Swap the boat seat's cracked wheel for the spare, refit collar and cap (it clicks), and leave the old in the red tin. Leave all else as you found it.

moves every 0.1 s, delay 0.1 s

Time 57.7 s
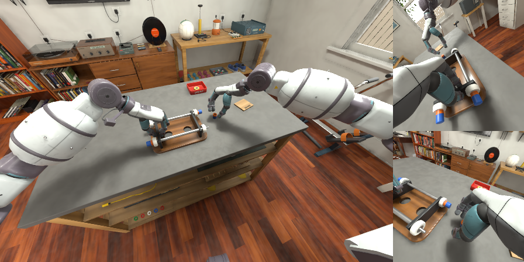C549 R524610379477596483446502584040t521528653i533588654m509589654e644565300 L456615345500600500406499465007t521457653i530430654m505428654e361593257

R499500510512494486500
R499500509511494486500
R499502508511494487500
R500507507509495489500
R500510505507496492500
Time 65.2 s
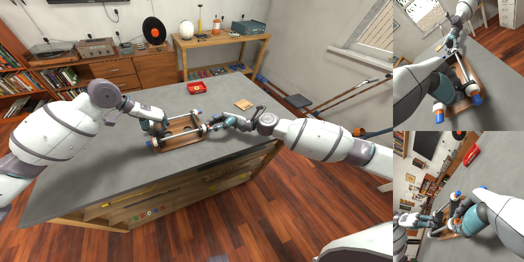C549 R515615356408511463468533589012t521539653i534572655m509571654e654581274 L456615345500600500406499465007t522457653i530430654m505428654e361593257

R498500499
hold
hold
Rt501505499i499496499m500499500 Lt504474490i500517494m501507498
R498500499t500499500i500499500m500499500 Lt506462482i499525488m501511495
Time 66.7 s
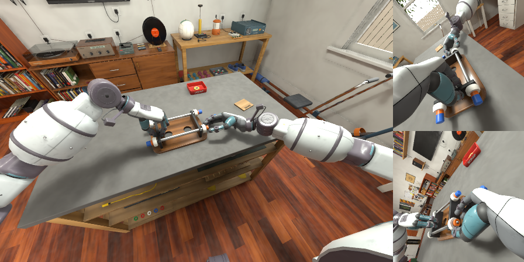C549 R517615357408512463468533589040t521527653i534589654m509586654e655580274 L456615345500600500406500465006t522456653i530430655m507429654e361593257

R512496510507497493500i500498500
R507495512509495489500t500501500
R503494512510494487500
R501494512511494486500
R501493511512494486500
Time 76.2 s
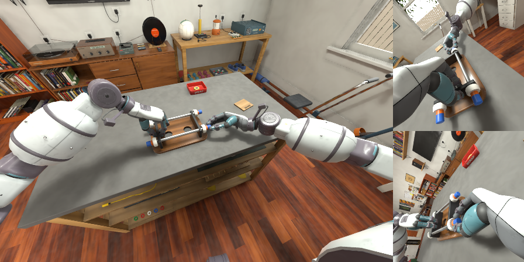C549 R517615357408511463468533589012t522541653i533573655m509574655e655580273 L456615345500600500406500465006t522456652i530430655m506429654e361593257

hold
hold
R497500499t501513496i499495498m499494497
R495500499t502523492i498490496m499489495
R492500498t504533486i497485494m499484492
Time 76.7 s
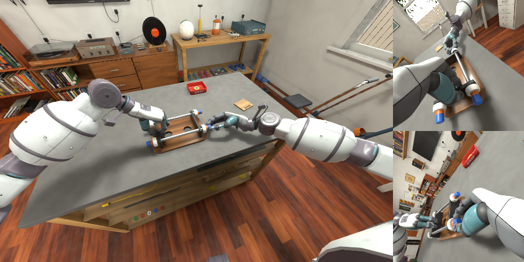C549 R517615357408511463468533589010t521542653i533572654m509573654e655580273 L456615345500600500406500465006t522456653i530430655m506430654e361593257

R489500497t504535485i497484494m499484492
R486500496t505536484i497484493m499483491
R484500495500499500500
R483501494m498483492 Lt508459481i499524489m500510495
R482500494i498484494 Lt505458481i499524488m500510495
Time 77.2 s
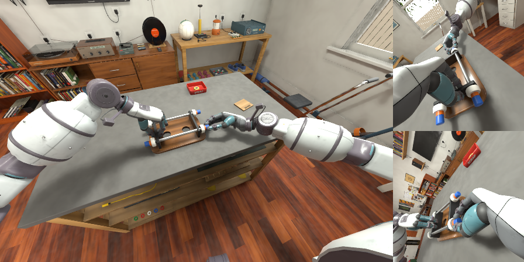C549 R514615356408512463468533589010t521542653i533571653m509573653e654581275 L454615345499600499406499465006t521459653i530434654m506433653e360592257

R482501493
R483502494
R485502494
hold
hold
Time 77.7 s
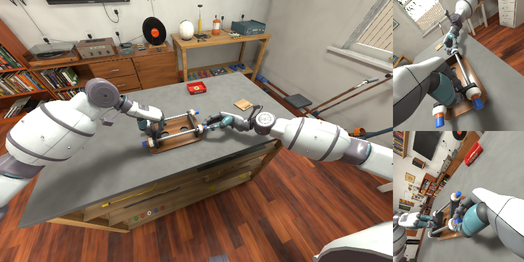C549 R512615356408512463468533589008t520543652i534570653m507573653e653582276 L454615345498600499407498464006t520464654i530438652m506437651e360592257

hold
R490502495t505534485i497487494m501485493
R493502496t505531487i497488495m501486494
R498501498t504528489i497489496m501487495
R502501499t504526490i497490496m500488495
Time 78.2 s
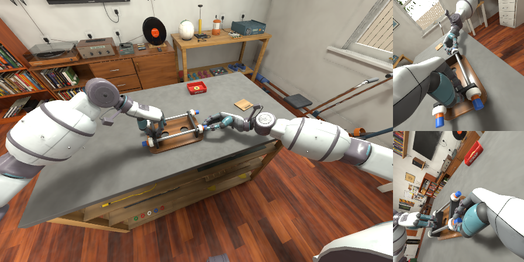C549 R513615356408512463468533589009t521543652i534571653m508573654e654582275 L454614345498600499407498464006t519464654i530438652m506437651e360592257

R506501500t503525491i498490497m500488495
R509501501t503524492i498490497
R509501502t503523492m500489495
R507501502i497491496
R505501502t502522492
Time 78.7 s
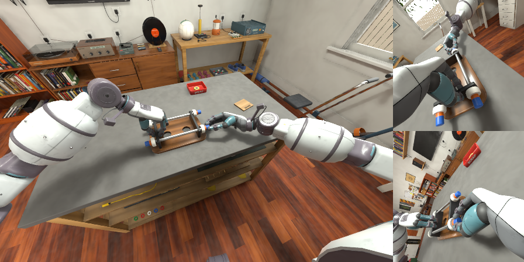C549 R516615356408511463468533589009t522543653i534572654m509574654e655581273 L456614345499600500406499465006t520460654i530435653m506434652e361593258

Lt506457481i499523488m501509495
hold
hold
Rt501511497i499495499m500494498 Lt503478493i500512495m500505498
R503501502t500501500i500500501m500499500 L499501500t501500500i501500500m500501500
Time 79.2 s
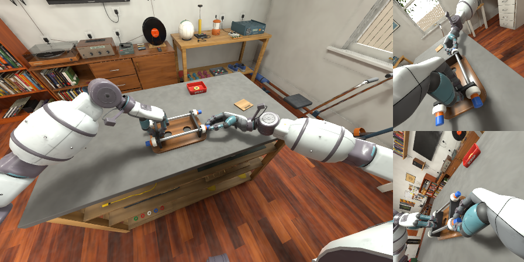C549 R516615356408511463468533589010t522543653i534572654m509574654e655581273 L456614345500600500406500465006t519460654i529435653m506433652e361593258

Rt500499500i500501500m500501500 Lt500501500m500499500
Li500499500
R502500501t500500499i500501499m500501499 L499498500t500500499m500499500
R502500501t500500499 L499494500m500499500
R505500502t500496500i500505500m500505500 L499485500t500504500i500496500m500496500
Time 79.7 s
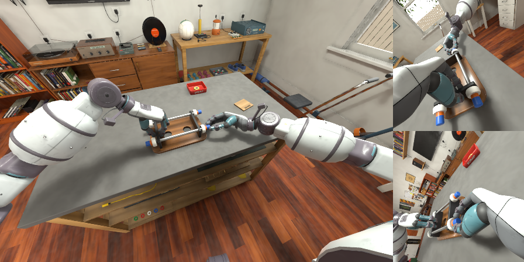C549 R517615357408512462468533589015t522540653i534575654m509576654e655581273 L456613345500600499406499465011t520462653i530431654m506430653e361592258

R509500503t500491500i500509500m500508500 L499476500t501505500i500489500m500489501
R515498505t500489500i500512500m500510500 L500468500t501506500i500483500m500485501
R519494506t500489500i500512500m500510500e506490496 L501465500t501507500i500485501m500486502
R521487508t500489500i500511500m500511500 L500465501t501508500i500489501m500489501
R521480508t500489500i500511500m500511500 L500468500t501508500i500492500m500491500
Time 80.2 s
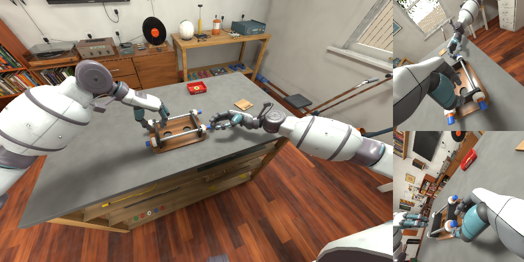C549 R525612360408512463468533589045t522526653i534591654m509591654e658577271 L456597345500600500406500465039t521472653i530412655m506412654e360586263

R519475507 L500476500m500494500
R516473506 L500485500i500497500m500497500
R512478504 L500493500
R508485503
R503493502
